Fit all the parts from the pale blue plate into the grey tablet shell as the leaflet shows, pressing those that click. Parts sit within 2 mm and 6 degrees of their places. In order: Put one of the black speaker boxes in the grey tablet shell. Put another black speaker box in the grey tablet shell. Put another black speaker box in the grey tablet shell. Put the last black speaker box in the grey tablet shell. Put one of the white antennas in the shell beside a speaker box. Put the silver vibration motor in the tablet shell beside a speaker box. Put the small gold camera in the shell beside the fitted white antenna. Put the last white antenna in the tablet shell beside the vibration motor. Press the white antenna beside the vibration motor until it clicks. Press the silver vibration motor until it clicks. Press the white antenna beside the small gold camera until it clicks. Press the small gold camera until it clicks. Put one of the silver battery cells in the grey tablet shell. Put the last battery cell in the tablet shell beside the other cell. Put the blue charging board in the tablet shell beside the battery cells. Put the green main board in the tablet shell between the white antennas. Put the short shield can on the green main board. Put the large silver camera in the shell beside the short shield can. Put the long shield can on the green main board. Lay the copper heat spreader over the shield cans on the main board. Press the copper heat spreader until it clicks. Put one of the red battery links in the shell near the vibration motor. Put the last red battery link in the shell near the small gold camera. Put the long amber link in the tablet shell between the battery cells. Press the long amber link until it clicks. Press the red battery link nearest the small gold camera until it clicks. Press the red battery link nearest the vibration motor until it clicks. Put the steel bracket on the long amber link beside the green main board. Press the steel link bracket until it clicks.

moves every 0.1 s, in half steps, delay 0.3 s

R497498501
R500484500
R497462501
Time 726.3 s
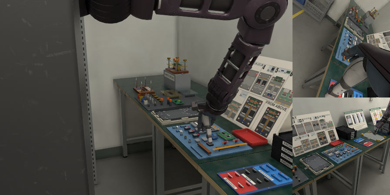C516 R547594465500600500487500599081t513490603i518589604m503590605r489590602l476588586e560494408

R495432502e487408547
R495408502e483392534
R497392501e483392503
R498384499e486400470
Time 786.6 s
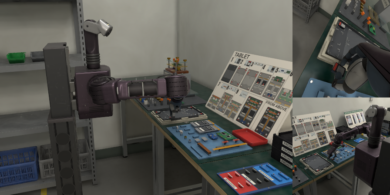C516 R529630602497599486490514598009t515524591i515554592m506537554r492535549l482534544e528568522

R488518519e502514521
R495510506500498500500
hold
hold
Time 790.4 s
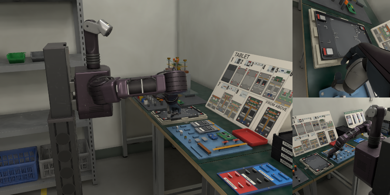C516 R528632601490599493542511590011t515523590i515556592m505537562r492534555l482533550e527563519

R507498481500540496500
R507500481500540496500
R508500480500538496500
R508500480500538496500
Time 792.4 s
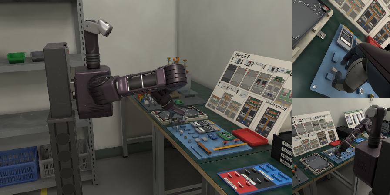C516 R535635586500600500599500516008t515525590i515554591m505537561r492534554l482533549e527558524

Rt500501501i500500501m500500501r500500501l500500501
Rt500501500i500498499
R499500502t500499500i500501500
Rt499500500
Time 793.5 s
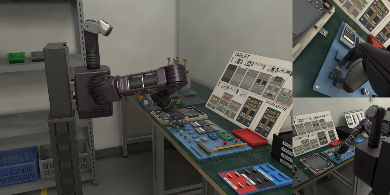C516 R536638586500600500599500517006t515526591i515553591m505536562r492534555l482533550e527559526

Rt500503500i500495500
Rt500500499i500499499
Rt500501498i500498498m500500498r500500498l500500498
Rt501503498i501496498m500500497
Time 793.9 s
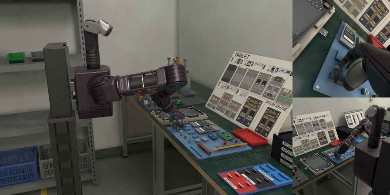C516 R536638586500600500599500517000t515531591i516547592m505536562r492534555l482533550e527559526

Rr500500497
Rt500503499m500500498l500500498
R504500502i500497499m500500498
R508500502r500501499l500501498
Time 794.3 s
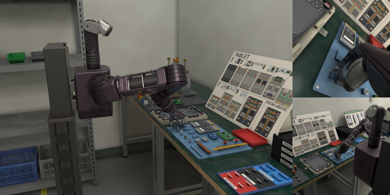C516 R536638586500600500599500517000t514531590i516546592m505537561r492534554l482533549e527559526

R510500503
R510500503
hold
R504500502
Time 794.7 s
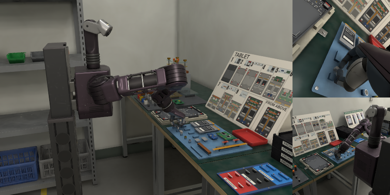C516 R537638587500600500599500517000t514531591i516545592m505537558r492534552l482533547e527559526

hold
hold
hold
Rt500502500i500498499
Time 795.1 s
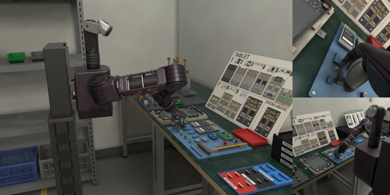C516 R538638587500600500599500517000t514531590i516545592m505537558r492535552l482534546e527559526

Rt501500500i500499500
Rt500498500i500502500
Rt500495500i499505500
Rt500493500i499508500m500500501r500500501l500500501
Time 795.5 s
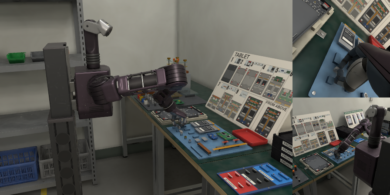C516 R538638587500600500599500517000t514531590i516545593m505537558r492535552l482534546e527559526

Rt500495500i499506499m500500502r500500502
Rt501500500m500499503r500499502l500500501
Rr500499502l500500501
R499492502m500500502r500500502l501499503
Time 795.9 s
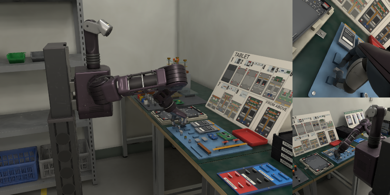C516 R538638587500600500599500517006t514525590i515551593m505536558r492535552l482534546e527559526

R499480502
R497472501m500501501
R497470501i500499500m500501501
R497478501
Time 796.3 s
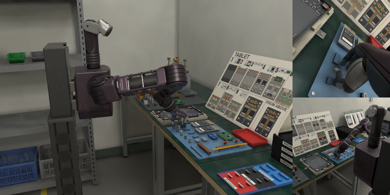C516 R538637587500600500599500517006t515526590i515553592m505536561r492534555l482533549e527559525

R499488502
hold
hold
hold
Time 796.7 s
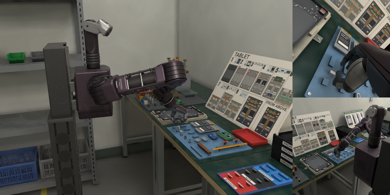C516 R538632587500600500599500517006t515527590i515553592m505537562r492534555l482533550e526555524

R489498499500508500500e499492511
R478496495500518500500e498482526
R465494493500526500500e496470538
R459492492498532499500e494466551
R457494492498534499500e492466554
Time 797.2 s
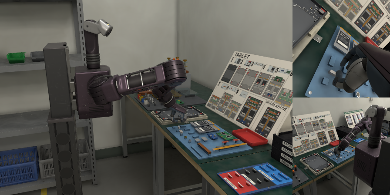C516 R537632586500600500599500513006t515527590i515553592m505537562r492534555l482533550e526555525

R459494492500532500500e490468551
R469500495500524500500e492476543
R479506496499516502500e494488533
R489506499499508502500
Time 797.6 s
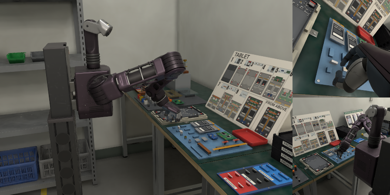C516 R529631585500600500600500491006t515527590i515553592m505537562r492534555l482533550e525548534

hold
hold
R499500502
hold
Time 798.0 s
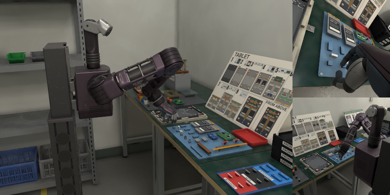C516 R526631584500600500598500481006t515527590i515553592m505537562r492534555l482533550e524545540

hold
Ri500501500
Rt510504502i500505502m500499504r500499501
Rt529518500i497530508m499508525r500498512l500498504
Rt537532490i501555499m497543543r497519539l497505524
Rt529543478i507555488m498581526r494563540l489535537
Rt507544471i507532486m500579499r493587510l481563520
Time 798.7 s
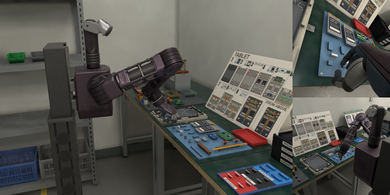C516 R526631584499600500598501481005t521529592i515556594m505536565r492533556l482533550e524545540

Rt494532477i506511492r496567487l486562497
Rt496515486i504505495r500524489l495530491
Rt496504497i503501500m500499500r501503498l499509494
Rt496493509i502493506m500460516r501481512l501495504
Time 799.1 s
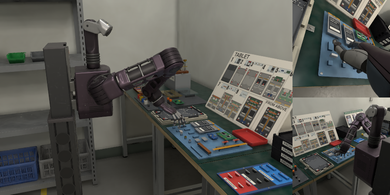C516 R526631584499600500598501481027t556577569i519615587m503617596r485605595l467578587e524545540

Rt490487516i502481515m500420499r504437509l507466510
Rt482483515i501478515m501421465r506418476l515438492
Rt482487509i501484509m501453451r505441450l514444466
Rt486494504m501487467l513474459
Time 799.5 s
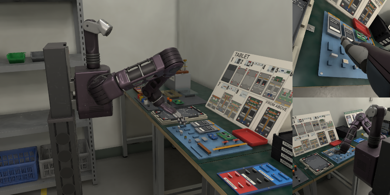C516 R526631584499600500598501481017t550584564i523615587m504613598r486612591l465596578e524545540

Rt494497501i500497501l505496478
Rt499498501m500500494l501501493
R498500504t500498500m500501496r500500498l500500497
R500510513l500500498e496496525
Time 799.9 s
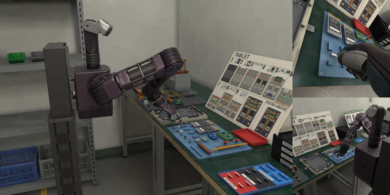C516 R526631584499600500598501481000t528568579i524593601m505533558r492532552l482531550e524545540

R502518523t500499500e493494544
R502520521t500499500e496500538
R499518511
R495512502
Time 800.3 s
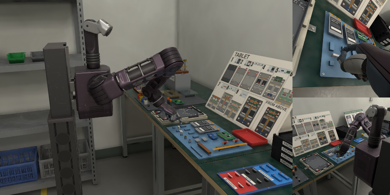C516 R526633585499600500598501482000t528566579i524592602m505534554r492532549l482531546e523545542

R492504498
R491498500
R491496500
R489494499
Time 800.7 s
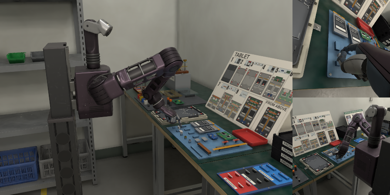C516 R526636587499600500598501481000t528565579i524592602m505534554r492532549l482531546e523546547

R490494497
R490496497
R489498499
R489498499
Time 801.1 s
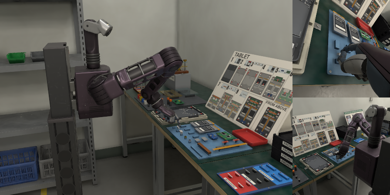C516 R524635587499600500598501482000t528565579i524592602m505534554r492532549l482531546e523546547

R489496499
R492490498
R495484497
R494484486
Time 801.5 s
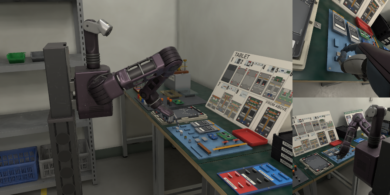C516 R522635586500600500598500482000t528565579i524592602m505534554r492532549l482531546e523545547

R491486478
R493492483
hold
hold
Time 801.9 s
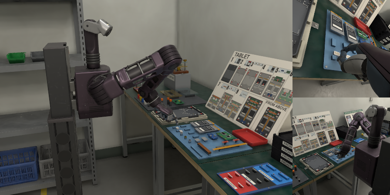C516 R521632584499600500598501482000t528565579i524592602m505534554r492532549l482531546e522543545

hold
hold
R499490502e490482506
R499482502e484470505
R497484501
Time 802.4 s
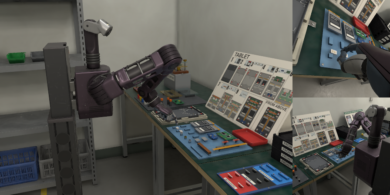C516 R521631582499600500598501481000t528565579i524592602m505534554r492532549l482531546e522543543

hold
hold
hold
hold
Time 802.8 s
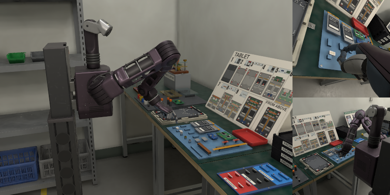C516 R521629582500600500598500481000t528565579i524592602m505534554r492532549l482531546e520539544

Rt499495507i498500501
Rt497477520i495499501m500501503r500500501
Rt492451526i491497502m500501506l500500501
Rt489437517i492497501r500501504
Rt488446504i494497501m501501505l500501503
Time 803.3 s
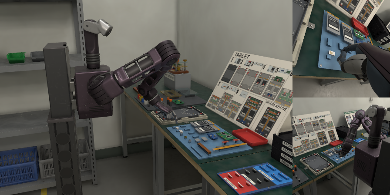C516 R521629582499600500598501481000t528565580i524593602m505534554r492532549l482531546e520539544

Rm500502504r500501504
Rr500501503l501501503
Rt498495499m500501501
hold
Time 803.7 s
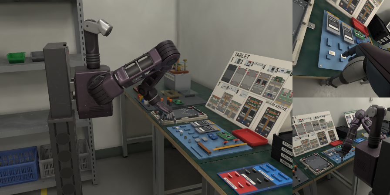C516 R521629582499600500598501481046t517503606i514588604m505535560r492532552l482531548e520539544

R499498502t500501501i500498501
R505498503500496500500t500509500i499491499
R514498503501490498500t500512496i500488494
R527498505501480498500t500512494i500487488
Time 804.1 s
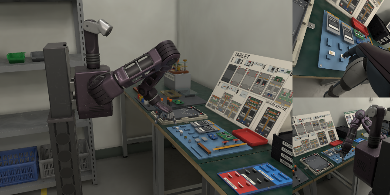C516 R521629582499600500598501481060t513489603i513588604m505537563r492533555l482532550e520539544

R536496505503474499500i501490488
R544494507504468500500i501490493
R546496508505466498500i501490497
R543506508505466498500t499495489i501489499e509526439
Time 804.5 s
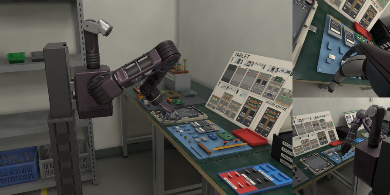C516 R524629583500600500599500488039t512504602i513573599m505537563r492533555l483532550e520538541

R538524506504470500500t499502488i501490500e518552444
R526538502503480499500t500509491i500495500e523564456
R513542502503490499500t501511495i501496500e521564472
R501530503t501509498i500498500e514548487
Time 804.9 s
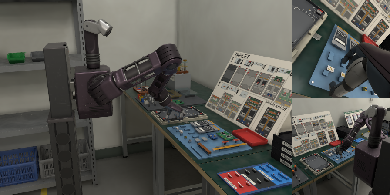C516 R534629584500600504599500514029t513506597i514559591m505537562r492533555l483532550e521540530

Rt501511499e505524494
R497502501t500504500i500499500
Rt500499499i501497499m500500498r500501498l500500498
Rt500502500i500499500m500501500r499500500l500500499
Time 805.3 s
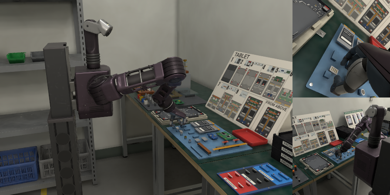C516 R536636585499600505598500521016t514517591i515554592m505536562r492533555l483532550e525552524

R499500502i500501500m500500501
R497506501m500500501r500500501l500500501e503512495
R497510501t500500499i500499500e505524491
R497514501t500500499i500497499m500500498r500501499l500501499e505528494
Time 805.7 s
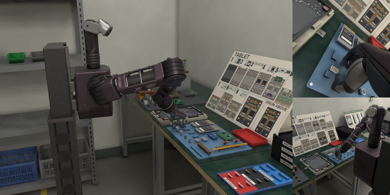C516 R536637585499600505598500521011t514522590i515552591m505537562r492534555l482532549e525553523

R499512502t501501500i500499500m500500499r500501500l500501500e505524496
Rt501503500i500499500m500500499r500500499l500500499
Rt501501501i500502501m500500501r500500501l500500501
Rt500501500
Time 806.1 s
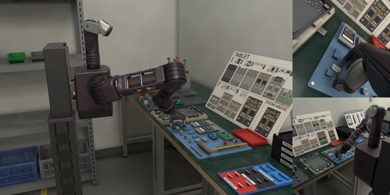C516 R536639585499600505598500521008t514524590i515552591m505537561r492534555l482533549e526556522

Rr500500501
Ri500499500
Rt500504500i501495500
hold
Ri500495500
Rt499500500i500495500
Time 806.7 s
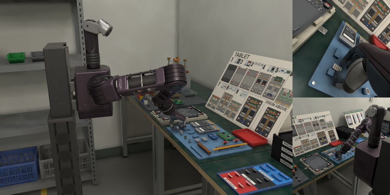C516 R536639584499600505598500521006t515526590i515553592m505537562r492534556l482533550e526558522

Rt500500499i500498498r500500499l500500499
Rt501503498i501496497m500500498r500500497l500500498
R497494501t501504498m500500497l501500498
R497484501t501505498i501496498l501500498
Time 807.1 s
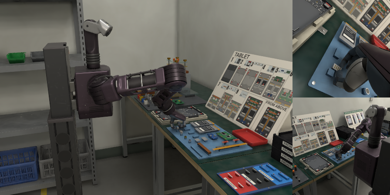C516 R536639585499600505598500521002t514527591i515548593m505537562r492534556l482533550e526558522

R501468507t500505498m500500497r500500498l501500498
R503454517r500500498l500500498
R509460543501500498500m500500497r500500498l500500498
R519476577e507484566
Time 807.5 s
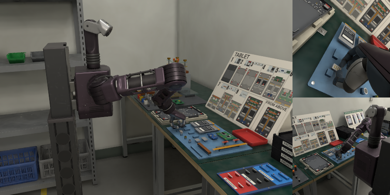C516 R536637584499600505598500521002t515528590i516548591m505537559r492534553l482533548e526557522

R525492600501498498500m500500498r500500498l500501498e510498590
R527498610500496496500e507506596
R527500610e505520590
R528498609502498496500m500501499r500501499e505538583
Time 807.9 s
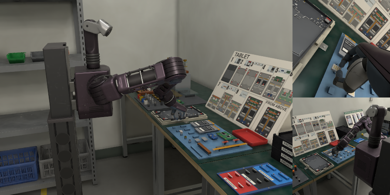C516 R539631595500600506598499521002t515528590i516548592m505537556r492534551l482533546e526553528

R528500609502498496500
R528500609503498495500
R528500611503496495500
R528500611
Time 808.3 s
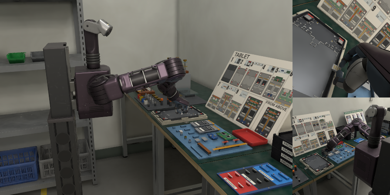C516 R545631617501600506597497523002t515528590i516548592m505537555r492535549l482534544e527556546

R527498606503498495500e480562575
R524498598503498495500e477578571
R519508573e478574556
R514518548502498496500
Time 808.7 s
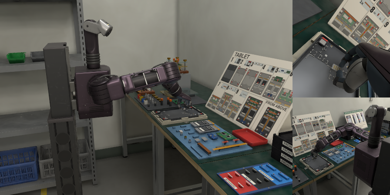C516 R550631637503600506597496525003t515528590i516548592m505538554r492535549l482534544e524563564

R507518522e489536517
Re497524505
hold
hold
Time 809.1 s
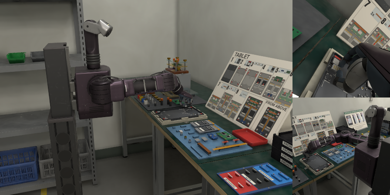C516 R554632653504600507596494526003t515528590i516548592m505538554r492535549l482534544e519577577

hold
R498502499507500499500
R498504499512500499500
R497504496516502499500e513520480
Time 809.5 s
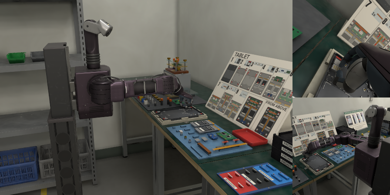C516 R555634653505600508596493526003t515528590i516548592m505538554r492535549l482534544e519580577

R497504496513502500500
R497506496512500499500e508528480
R498506499
R497508501e499522497
